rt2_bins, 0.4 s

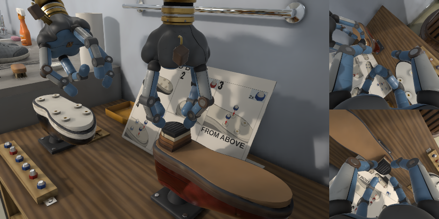R 674 -228 218, 0 0 -100, 9 100 0, 59, tips 0 -39 178, 39 0 178, 0 39 178, -39 0 178. L 613 -27 252, -6 -67 -74, -100 9 0, 65, tips 0 42 179, 60 0 179, 0 -43 179, 16 0 137. Camera 284 -515 434, 72 58 -39, 63 -77 2

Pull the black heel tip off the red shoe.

0 128 128 111 128 128 127 176 128 126 129 130 128 129 128 130 129 126 128 129 128 128 128 128 128 128 170 128 128 128 128 128 128 128 128 128 133 128 115
